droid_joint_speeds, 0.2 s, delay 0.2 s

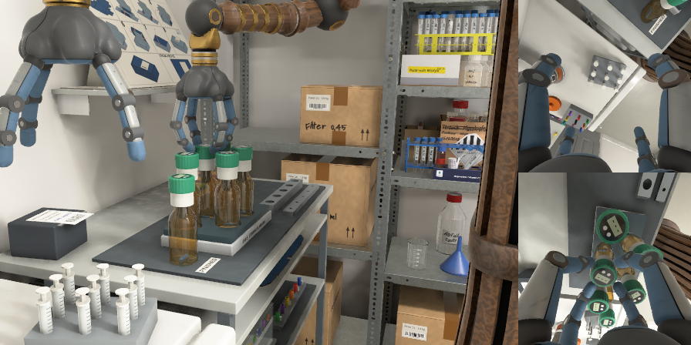R joints 28 59 -100 100 57 -86 -79, 577 4 218, 0 0 -100, -90 44 0, 57, tips 0 -39 178, 39 0 179, 0 38 178, -38 0 179. L joints 94 58 -102 122 57 -97 118, 476 452 291, 0 0 -100, -1 -100 0, 195, tips 0 110 179, 110 0 179, 0 -110 179, -110 0 179. Torso joints 672. Base. Camera -71 910 398, 48 -85 -22, -87 -49 1

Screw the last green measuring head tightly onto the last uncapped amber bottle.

[-0.08, 0.23, -0.21, 0.00, 0.15, 0.22, -1.54, 0.73, 0.000, 0.020, 0.000, -0.022, 0.000, 0.000, 0.000, -0.020, 0.000, 0.018, 0.000, 0.000, 0.00, 0.00, 0.00, 0.00, 0.00, 0.00, 0.00, 0.00, 0.000, 0.000, 0.000, 0.000, 0.000, 0.000, 0.000, 0.000, 0.000, 0.000, 0.000, 0.000, 0.000, 0.000, 0.000, 0.00]
